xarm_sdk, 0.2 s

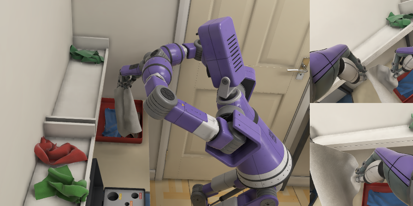R 571 -134 285, -1 68 -73, 100 6 4, 0, tips 16 42 125, 25 50 126, 4 45 125, -10 43 56. L 542 -50 399, 19 -5 -98, -98 -4 -19, 0, tips 15 -39 125, 25 -47 125, 3 -45 125, -10 -43 56. Base. Camera 242 1267 1305, 10 -80 -59, -98 -19 9
right.set_servo_cartesian([570.5, -133.7, 285.0, 176.5, -42.7, 95.6])
right.set_gripper_position(0)
right.move_thumb(15.9, 42.0, 125.5)
right.move_index(25.0, 50.3, 125.7)
right.move_middle(4.5, 45.1, 124.6)
right.move_ring(-9.8, 42.8, 55.5)
left.set_servo_cartesian([542.5, -50.1, 398.8, -169.0, -3.3, -88.1])
left.set_gripper_position(0)
left.move_thumb(14.9, -39.1, 124.8)
left.move_index(24.7, -47.5, 124.8)
left.move_middle(3.2, -45.4, 124.6)
left.move_ring(-9.9, -42.8, 55.5)
base.move(0.0, 0.0, 0.0)

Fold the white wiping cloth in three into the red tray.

right.set_servo_cartesian([573.6, -147.7, 296.0, 176.1, -38.0, 95.4])
right.move_thumb(16.7, 63.4, 117.2)
right.move_index(21.0, 39.6, 121.8)
right.move_middle(4.6, 38.2, 120.3)
right.move_ring(-9.8, 42.3, 55.8)
left.set_servo_cartesian([544.5, -59.2, 394.6, -169.0, -3.9, -88.6])
left.move_thumb(17.0, -58.7, 117.4)
left.move_index(21.0, -39.5, 121.3)
left.move_middle(4.9, -38.9, 120.9)
left.move_ring(-9.9, -41.9, 56.2)
base.move(0.1, -0.2, 0.0)
